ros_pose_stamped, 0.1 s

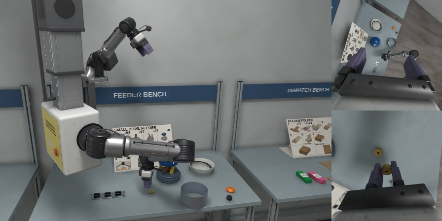R 370 -108 76, 0 0 -100, -70 -71 0, 24. L 470 45 803, 50 -32 -80, -27 -94 20, 94. Base. Camera -367 -1205 922, 59 75 -29, 79 -61 2
right_pose: {position: {x: 0.3697, y: -0.1080, z: 0.0760}, orientation: {x: 0.925, y: -0.379, z: -0.002, w: 0.001}}
right_gripper: {position: 0.0239}
left_pose: {position: {x: 0.4701, y: 0.0449, z: 0.8032}, orientation: {x: 0.944, y: -0.102, z: 0.282, w: 0.138}}
left_gripper: {position: 0.0940}
base: {forward: 0.0000, left: 0.0000, turn_left: 0.000}

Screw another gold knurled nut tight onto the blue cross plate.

right_pose: {position: {x: 0.3689, y: -0.1071, z: 0.0759}, orientation: {x: 0.925, y: -0.379, z: -0.002, w: 0.000}}
right_gripper: {position: 0.0003}
left_pose: {position: {x: 0.4697, y: 0.0453, z: 0.8031}, orientation: {x: 0.944, y: -0.102, z: 0.281, w: 0.137}}
base: {forward: 0.0326, left: -0.0173, turn_left: 0.020}
